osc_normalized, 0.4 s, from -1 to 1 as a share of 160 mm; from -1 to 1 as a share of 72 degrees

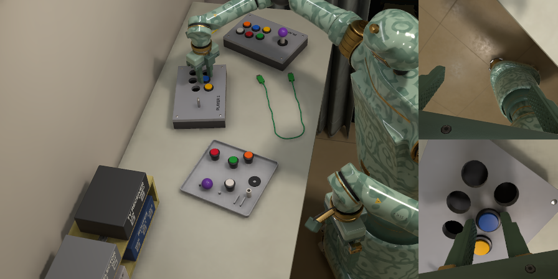R 522 -514 69, 0 0 -100, -88 -48 0, 33. L 408 338 269, 0 0 -100, 0 -100 0, 110. Base. Camera 786 951 1426, -11 -65 -75, -96 26 -8

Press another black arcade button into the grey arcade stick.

[-0.011, 0.072, 0.142, 0.000, 0.000, 0.004, 0.40, 0.000, 0.000, 0.000, 0.000, 0.000, 0.000, -1.00, 0.000, 0.000, 0.000]
